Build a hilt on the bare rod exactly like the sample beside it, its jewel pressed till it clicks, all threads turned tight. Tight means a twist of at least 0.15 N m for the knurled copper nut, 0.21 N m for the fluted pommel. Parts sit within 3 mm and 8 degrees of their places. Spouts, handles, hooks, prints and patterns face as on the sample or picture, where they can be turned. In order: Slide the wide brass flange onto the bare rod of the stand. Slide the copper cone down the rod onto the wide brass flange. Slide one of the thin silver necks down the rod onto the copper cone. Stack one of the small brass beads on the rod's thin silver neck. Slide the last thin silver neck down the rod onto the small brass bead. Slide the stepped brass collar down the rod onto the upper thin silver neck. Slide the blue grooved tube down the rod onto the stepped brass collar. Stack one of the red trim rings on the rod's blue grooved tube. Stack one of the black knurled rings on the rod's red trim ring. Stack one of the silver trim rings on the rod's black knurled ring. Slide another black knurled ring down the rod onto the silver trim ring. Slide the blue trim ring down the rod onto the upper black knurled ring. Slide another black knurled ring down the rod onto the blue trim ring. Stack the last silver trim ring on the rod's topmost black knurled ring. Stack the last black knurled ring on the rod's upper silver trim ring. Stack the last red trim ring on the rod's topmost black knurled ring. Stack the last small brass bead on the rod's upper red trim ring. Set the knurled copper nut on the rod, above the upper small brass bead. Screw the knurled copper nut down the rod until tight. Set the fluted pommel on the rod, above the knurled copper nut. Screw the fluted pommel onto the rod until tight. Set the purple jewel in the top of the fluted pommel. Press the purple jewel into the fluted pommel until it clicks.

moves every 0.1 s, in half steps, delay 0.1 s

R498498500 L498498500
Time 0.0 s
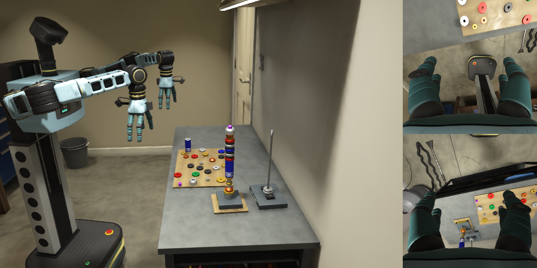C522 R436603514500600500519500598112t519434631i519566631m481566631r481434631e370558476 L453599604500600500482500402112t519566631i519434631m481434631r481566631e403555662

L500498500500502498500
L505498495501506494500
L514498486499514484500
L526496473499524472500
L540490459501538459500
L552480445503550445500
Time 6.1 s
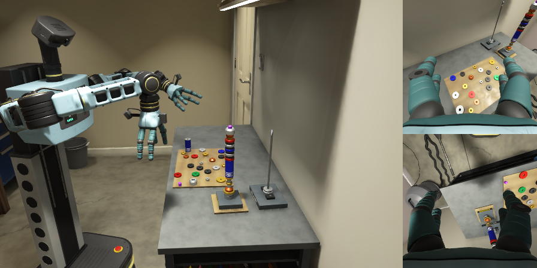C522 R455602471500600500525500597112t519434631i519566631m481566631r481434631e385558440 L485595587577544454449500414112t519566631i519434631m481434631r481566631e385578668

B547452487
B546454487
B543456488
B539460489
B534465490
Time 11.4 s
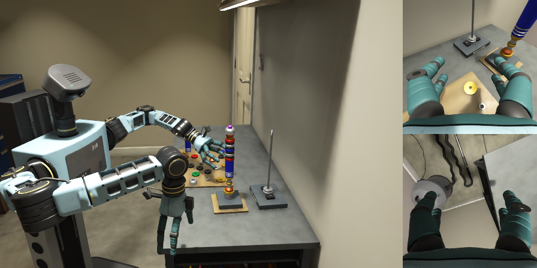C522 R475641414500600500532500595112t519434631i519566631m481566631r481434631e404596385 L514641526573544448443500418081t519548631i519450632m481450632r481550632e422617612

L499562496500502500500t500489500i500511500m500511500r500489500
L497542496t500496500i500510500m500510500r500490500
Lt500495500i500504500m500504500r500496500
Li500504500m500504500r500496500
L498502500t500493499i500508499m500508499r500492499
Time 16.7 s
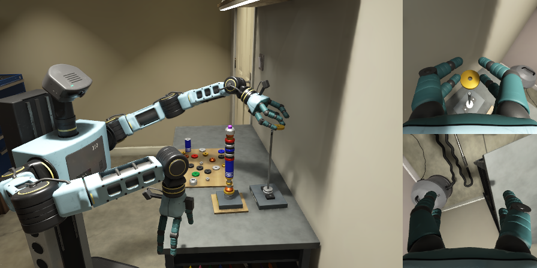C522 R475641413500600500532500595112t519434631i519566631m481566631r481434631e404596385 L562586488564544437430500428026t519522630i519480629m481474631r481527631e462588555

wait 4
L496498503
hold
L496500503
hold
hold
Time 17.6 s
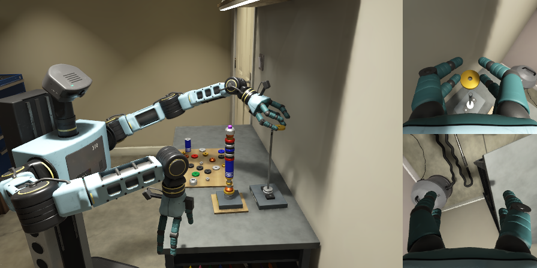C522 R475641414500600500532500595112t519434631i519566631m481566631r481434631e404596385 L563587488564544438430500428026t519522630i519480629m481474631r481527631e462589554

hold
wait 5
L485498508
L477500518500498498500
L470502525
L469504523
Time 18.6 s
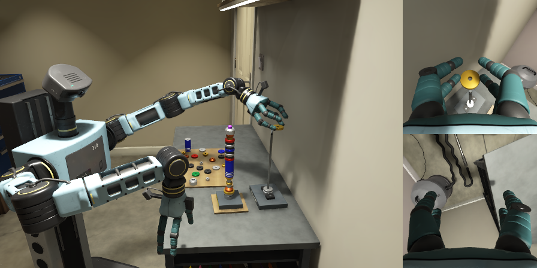C522 R475641413500600500532500595112t519434631i519566631m481566631r481434631e404596385 L561587490565544438431500428026t519522630i519480629m481474631r481527631e462589558

L476506516
L485508508
L492512503
L494516503
L496522501
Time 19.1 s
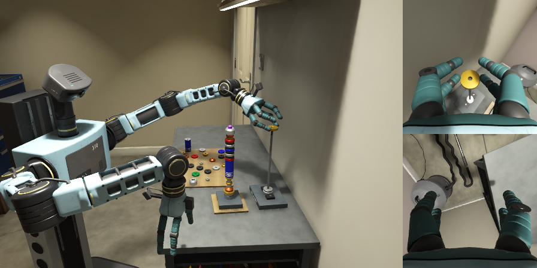C522 R475641414500600500532500595112t519434631i519566631m481566631r481434631e404596385 L558589492565544438431500427026t519522630i519480629m481474631r481527631e460589566

L496528501
L496542501
L496558501
L498576500
L498590500
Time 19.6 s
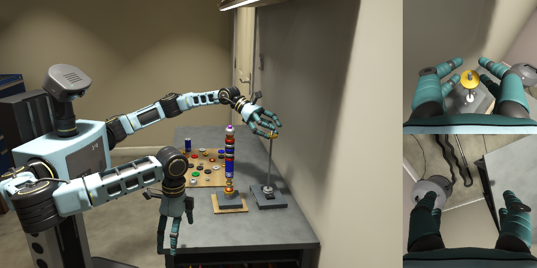C522 R475641414500600500532500595112t519434631i519566631m481566631r481434631e404596385 L558597493565544438431500427026t519522630i519480629m481474631r481527631e460592569

L498598500e505530515
L496600501
L496602501
L496602501
L496602501
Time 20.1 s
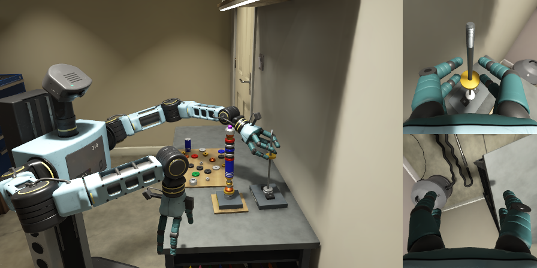C522 R475641414500600500532500595112t519434631i519566631m481566631r481434631e404596385 L558618492565543438431500427026t519522630i519480629m481474631r481527631e461599573

L496600501
L496600501
L496598501
L496588501
L496574501
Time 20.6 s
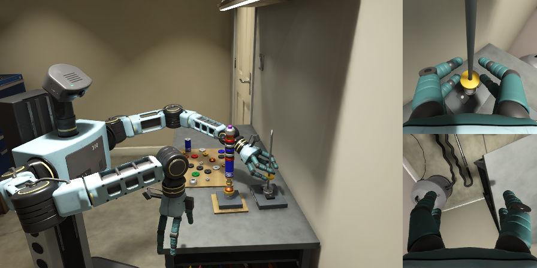C522 R475641414500600500532500595112t519434631i519566631m481566631r481434631e404596385 L558640493565544438431500427026t519522630i519480629m481474631r481527631e461606574

L498554500
L498536498
L496518499
hold
L496500501
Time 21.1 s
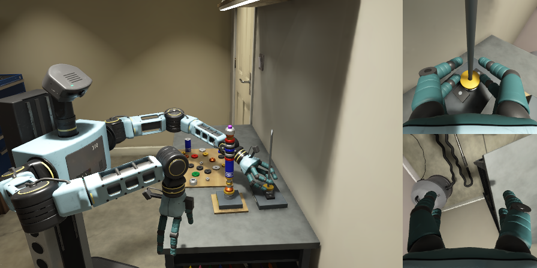C522 R475641414500600500532500595112t519434631i519566631m481566631r481434631e404596385 L558649493565543438431500428026t519522630i519480629m481474631r481527631e462611573

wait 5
L498496498
hold
hold
hold
hold
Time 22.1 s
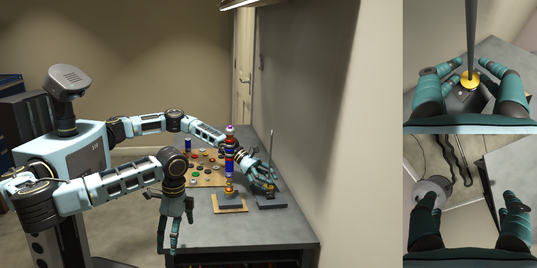C522 R475641414500600500532500595112t519434631i519566631m481566631r481434631e404596385 L558649493565544438431500427026t519522630i519480629m481474631r481527631e462611573

Lm500506499
Lt500503500i500497501m500503499r500496499
Lt500508501i500491502m500497500r500502500
Lt500510501i500487501m500493500r500506500
Lt500508501i500489501m500492500r500506500
L496500499m500494500
Lm500497500r500502500
hold
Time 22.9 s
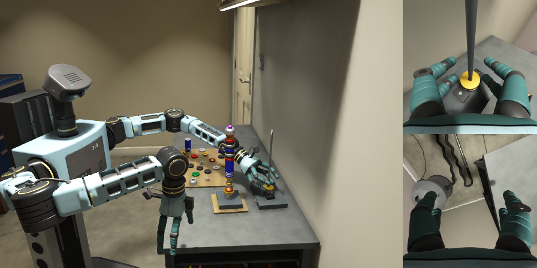C522 R475641414500600500532500595112t519434631i519566631m481566631r481434631e404596385 L558649493565544438431500427048t519533631i519468631m481467631r481533631e462611573

hold
hold
L485498510e497492509
L474498525e488484526
L451498548
L434498569
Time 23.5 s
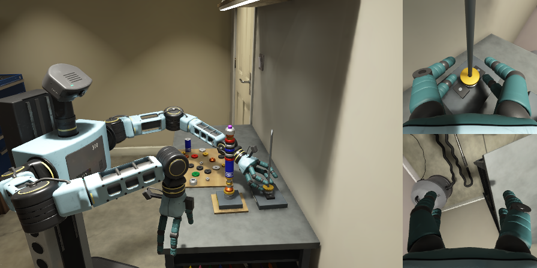C522 R475641413500600500532500595112t519434631i519566631m481566631r481434631e404595385 L556650495565544438431500427050t519533631i519467631m481467631r481533631e461610575

L423500587500498502500
L421502600
L425504609501496504500
L427504613503496504500
L429504613503494504500
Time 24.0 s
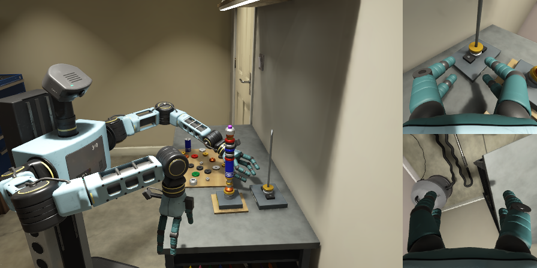C522 R475641414500600500532500595112t519434631i519566631m481566631r481434631e404596385 L541650515566544440433500426050t519533631i519467631m481466631r481533631e449609594

L429504613
L431504614502494502500
L431504614
L432504616503494504500
L432504616e386536537
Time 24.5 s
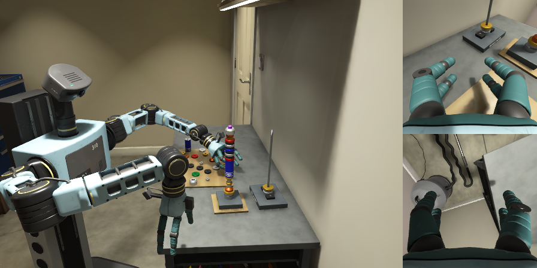C522 R475641414500600500532500595112t519434631i519566631m481566631r481434631e404596385 L527651539568546443436500423050t519533631i519467631m481466631r481533631e427614610

L432504616503494504500e389542526
L431504614
L435504610500496502500
L438502605500496502500
L451502585500496502500
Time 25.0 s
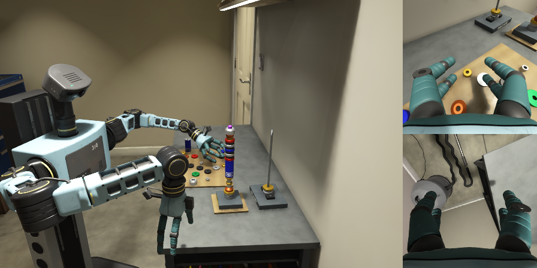C522 R475641414500600500532500595112t519434631i519566631m481566631r481434631e404596385 L513652563570548446439500421050t519533631i519467631m481466631r481533631e404622615

L463500561
L477500534
L488500516
hold
hold
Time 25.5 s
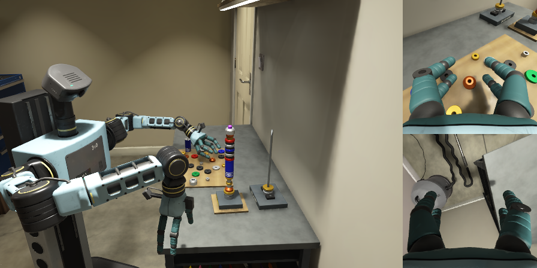C522 R475641414500600500532500595112t519434631i519566631m481566631r481434631e404596385 L508653573570548447440499420050t519533631i519467631m481466631r481533631e393626615

hold
L498510500502498500500t500495500i500505500m500505500r500495500
L498522498e500508498
L498530498
L498528498t500496499i500505499m500505499r500495499
Lt500499500i500501500m500502500r500499500
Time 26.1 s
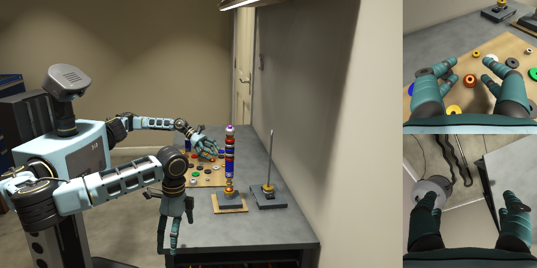C522 R475641414500600500532500595112t519434631i519566631m481566631r481434631e404596385 L508656573570549448441500419042t519529631i519471631m481470631r481529631e393627614

L498508500
Lt500501500
hold
hold
L498498498
hold
hold
L500498498
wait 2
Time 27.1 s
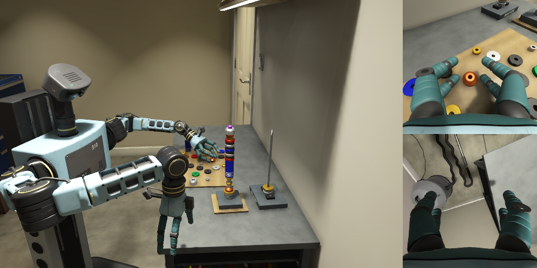C522 R475641414500600500532500595112t519434631i519566631m481566631r481434631e404596385 L508658573570549448441500419040t519528631i519472631m481472631r481528631e393627614

L498498498
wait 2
L496504499t500488500i500512500m500511500r500489500
L496508499r500488500
Lt500488500i500513500m500512500r500488500
Lt500500499i500501499m500501499r500498499
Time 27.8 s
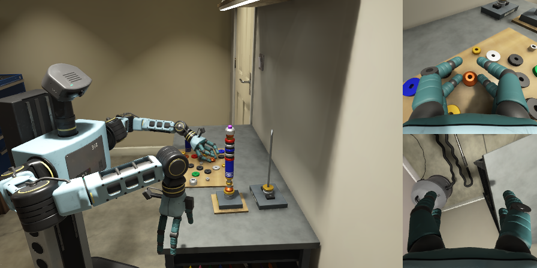C522 R474641414500600500532500595112t519434631i519566631m481566631r481434631e404596385 L507659573571549448441500419020t519518631i519481631m481479631r481522631e393628614

Lt500500499i500503498m500506498r500494498
Lt500501499m500506497r500494497
hold
Lm500506498
L498504500
L498500500
L498486500
L499468496
L511436480
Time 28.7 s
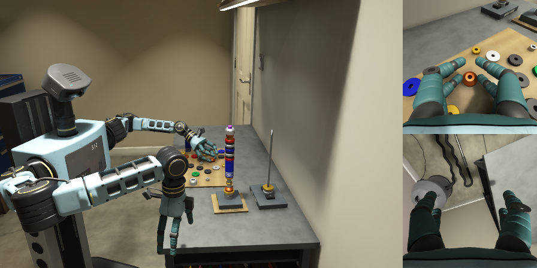C522 R475641414500600500532500595112t519434631i519566631m481566631r481434631e404596385 L507659573570549448441500419015t519517630i519485629m481479631r481522631e393627614

L522414460500502500500
L536402437500504498500
L544402424e577470502
L549402417500504498500
L549402415
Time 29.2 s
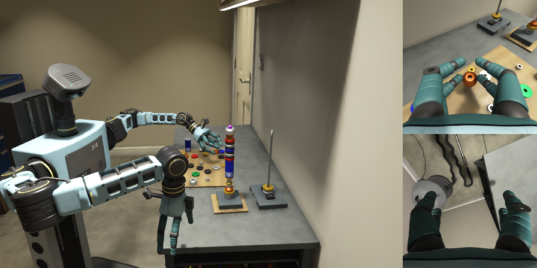C522 R475641414500600500532500595112t519434631i519566631m481566631r481434631e404596385 L513643565570549447440500420015t519517630i519485629m481479631r481522631e401622615

L549402413500504498500
L551404413500504498500
L551404413500504498500
L551404415500504500500
L549402415500504500500
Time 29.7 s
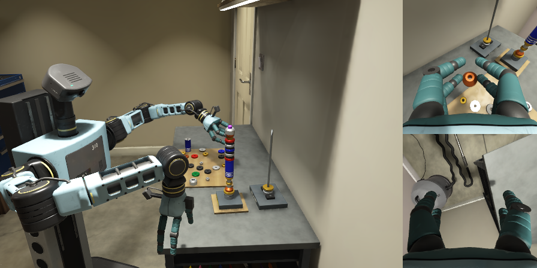C522 R475641414500600500532500595112t519434631i519566631m481566631r481434631e404596385 L524623547568549445437500422015t519517630i519485629m481479631r481522631e421614612

L549402415500504498500
L549402413500504498500
L551402413e582440430
L551402415500504498500e575436423
L551404415
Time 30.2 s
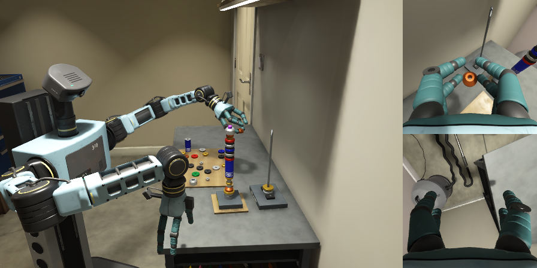C522 R475641414500600500532500595112t519434631i519566631m481566631r481434631e404596385 L536603529566549443435500424015t519517630i519485629m481479631r481522630e440603601

L552412410500504498500
L557426404
L564446394500504498500
L567470390
L567490390499502496500
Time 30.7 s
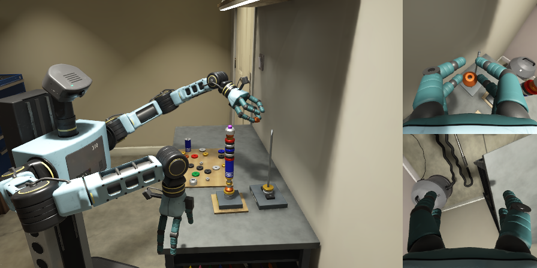C522 R475641414500600500532500595112t519434631i519566631m481566631r481434631e404596385 L548586509564549441432500426015t519517630i519485629m481479631r481522630e455591580

L563502399499502496500
L550508419
L535508444
L520504470500500498500
hold
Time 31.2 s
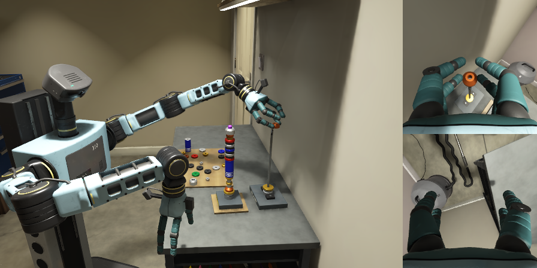C522 R475641413500600500532500595112t519434631i519566631m481566631r481434631e404596385 L560586489563549440431500428015t519517630i519485629m481479631r481522630e462589555

hold
hold
hold
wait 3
L494500503
hold
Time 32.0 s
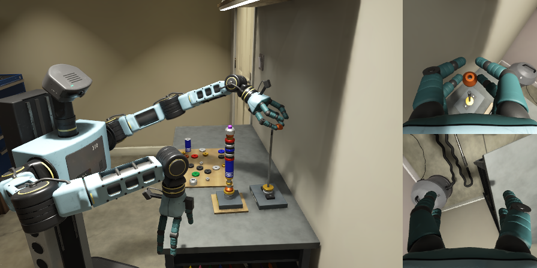C522 R475641414500600500532500595112t519434631i519566631m481566631r481434631e404596385 L562586488563549440431500428015t519517630i519485629m481479631r481522630e463589551

hold
hold
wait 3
L487498510
L481500517
L476502524
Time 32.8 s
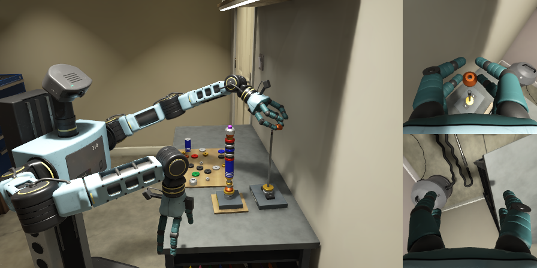C522 R475641413500600500532500595112t519434631i519566631m481566631r481434631e404596385 L561587488563549440431500428015t519517630i519485629m481479631r481522630e463589553

L475504522
L480506515
L485508508
L490512504
L494516503
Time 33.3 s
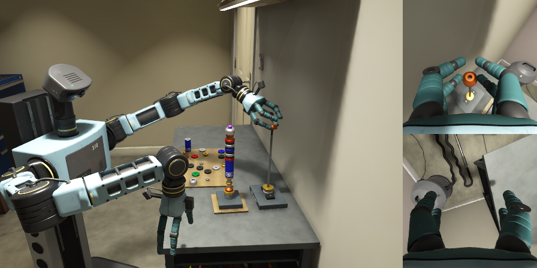C522 R475641414500600500532500595112t519434631i519566631m481566631r481434631e404596385 L558588492563548440431500428015t519517630i519485629m481479631r481522630e461590562

L496524501
L496534501
L496550501
L498566500
L498586500
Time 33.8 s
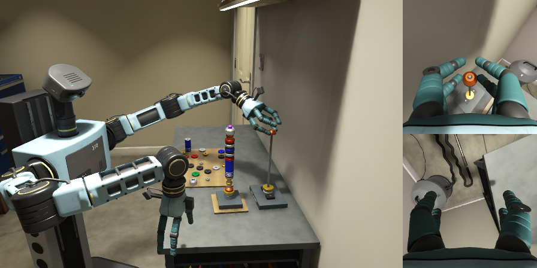C522 R475641414500600500532500595112t519434631i519566631m481566631r481434631e404596385 L558594492563549440431500428015t519517630i519485629m481479631r481522630e462593565

L496602501e502536526
L496610503e500538526
L496612501e501538520
L496614501e503542516
L496614501e502542512
